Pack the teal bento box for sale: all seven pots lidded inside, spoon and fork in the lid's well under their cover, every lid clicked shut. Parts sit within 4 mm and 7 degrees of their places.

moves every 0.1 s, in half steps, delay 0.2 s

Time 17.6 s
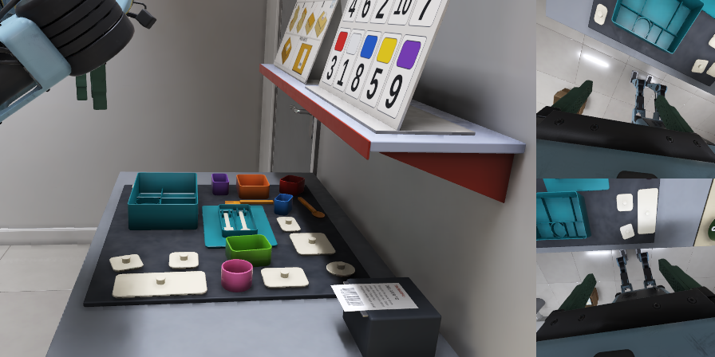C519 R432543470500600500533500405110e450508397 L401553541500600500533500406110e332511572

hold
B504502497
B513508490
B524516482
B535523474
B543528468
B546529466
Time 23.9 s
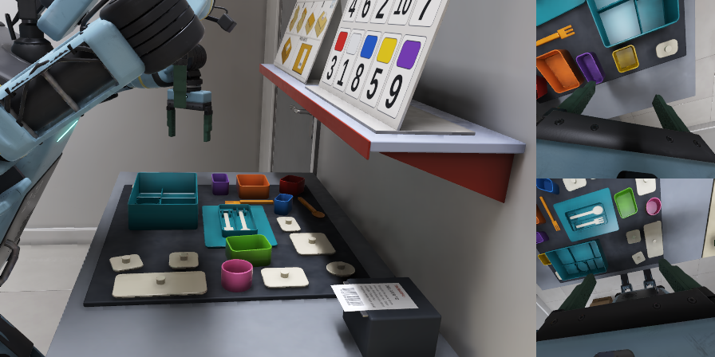C519 R467543483500600500514500401110e470509407 L453590593498600495408500540086e382557617

R569510411500516500500 L404560472444500523470
R564512398500516500500 L408558473446498524500e444462488
R549512389498516500500 L432552480459500517500e470482492
R536514384498516500500 L459542489473500510500
R517512380500516500500e469526396 L478524494489500506500
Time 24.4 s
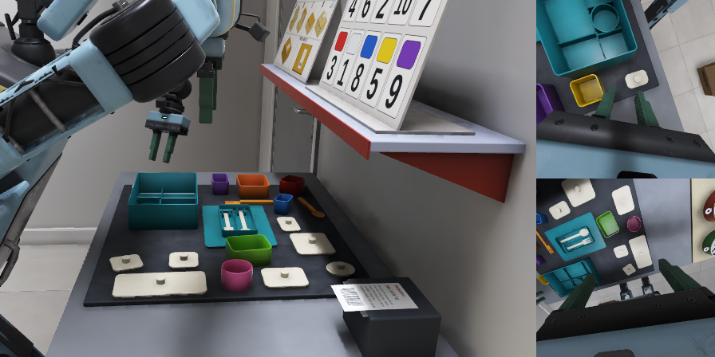C519 R483546460500600501501501400110e471516385 L430607586479586453408500540034e365546614

R496512378500518500500e457524395
R476512380498518500500e449528397 L500500500500500500500
R462514383498516500500e442532404 L500500500
R451512388498516500500e432536406
R442510394498516500500e426536414
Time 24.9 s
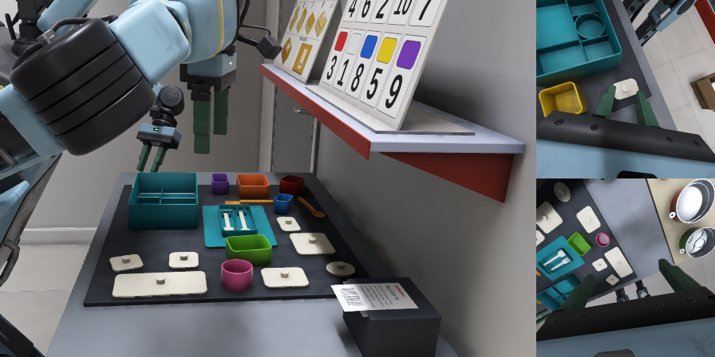C519 R484550430500600501486501401110e462523361 L426611585477581446408500540034e365545614

R436508403498516500500
R437508416500514500500
R452506441500510502500
R470504466498506502500
R486502485e481502490
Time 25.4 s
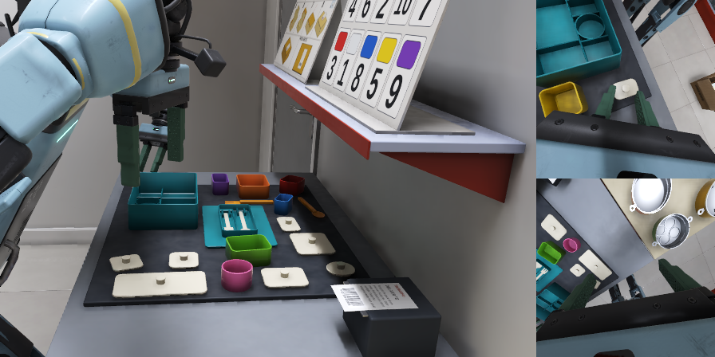C519 R467553400501600501470501404110e439535337 L426611585477581446408501540034e365545614

hold
hold
hold
L497508497
L494518493500500502500
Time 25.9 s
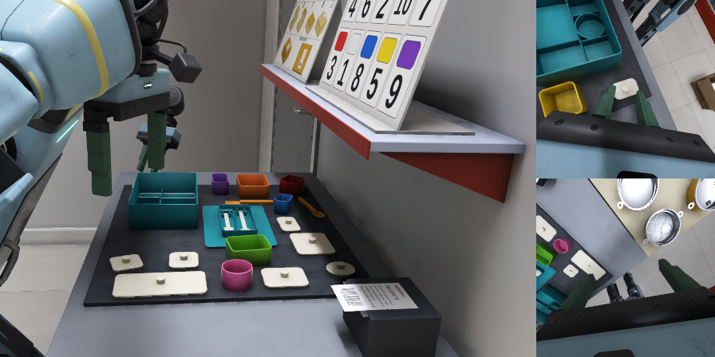C519 R464554397500600500469500405110e436536336 L426611585477581446408500540034e365545614

L492526490
L491528486
L493522485
L495516489
hold
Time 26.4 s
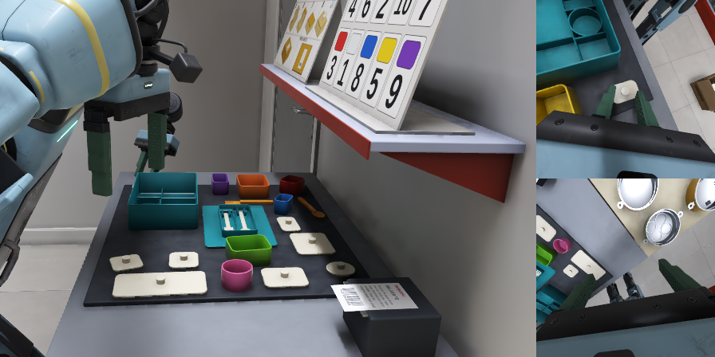C519 R464554397500600500469500405110e437536336 L424616582476581446408499540034e365546614

L500502498
L500500500500500500466
hold
hold
hold
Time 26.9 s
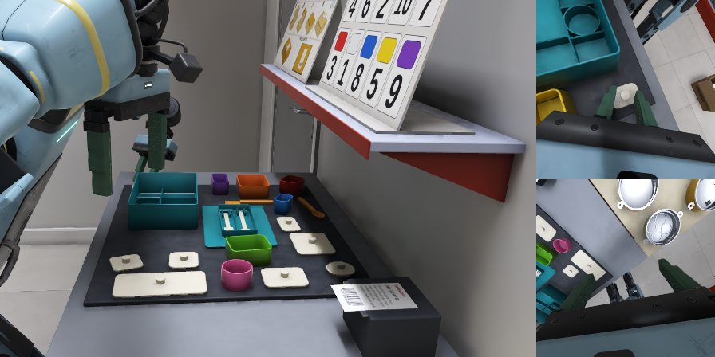C519 R464554397500600500469500405110e437536336 L424618581476581446408499540018e365546614

hold
hold
L502470500
L509438496500498500500
L532420487500490500500
L561418479500478500500
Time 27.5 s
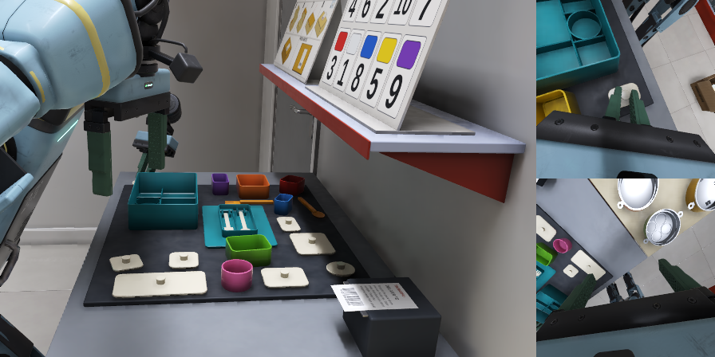C519 R464554397500600500469500405110e437536336 L425611581477581446408500540015e364544614

L594432469498468500500
L616450460498462500500
L628468456498458500500
L630480457498456500500
L630492457500454498500e591556496
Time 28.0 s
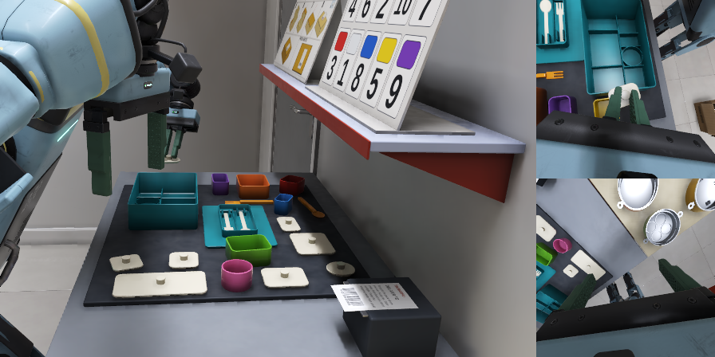C519 R464554397500600500469500405110e437536336 L451595572493581442401499511015e379557616

L630502457500454498500e590546489
L628510460500456498500
L628518460500456498500
L630522459500456498500
L629522462500456498500
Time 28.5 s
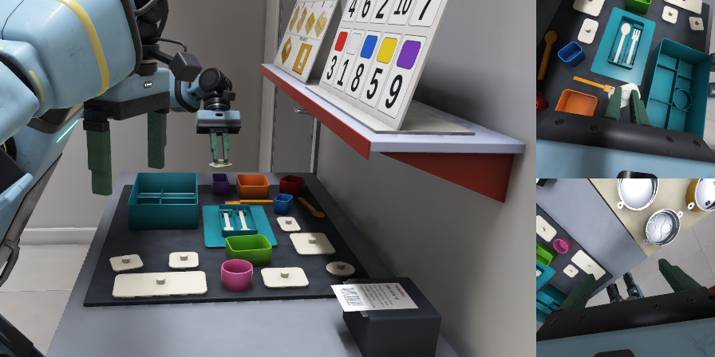C519 R464554397500600500469500405110e437536336 L486596561517581444405499469015e404571612

L623524463500456498500
L612524467502460500500e575512459
L583520476502472500500
L552516485502482498500
L525512494500490498500
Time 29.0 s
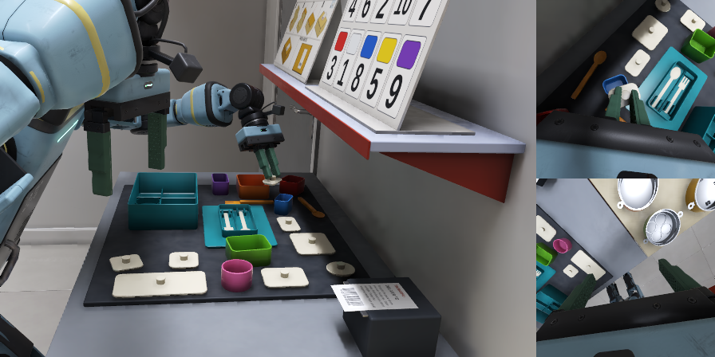C519 R464554397500600500469500405110e437536336 L516601551536581454422499438015e426576601

hold
hold
hold
L502518500504502499500
L504536499506502501500
